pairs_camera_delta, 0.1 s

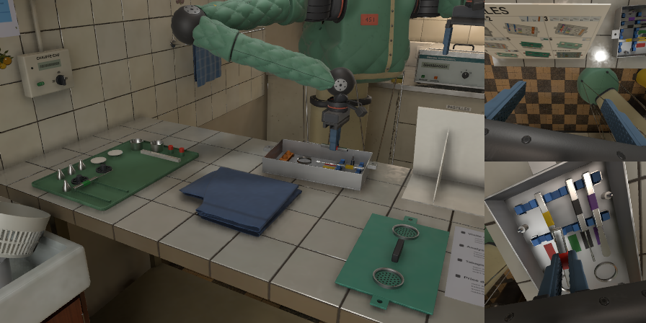R 299 -51 1373, 0 92 40, -54 34 -77, 11. L 628 -303 1175, 1 92 40, -74 -26 62, 110. Base. Camera 589, 0 -92 -40

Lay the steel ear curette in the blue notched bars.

R: position x=+42 y=+0 z=+8 rotation rx=-0.4 ry=-4.5 rz=-2.2 grip=-11 | L: position x=+0 y=+0 z=+0 | base forward=+0 left=+0 turn_left=+0.0
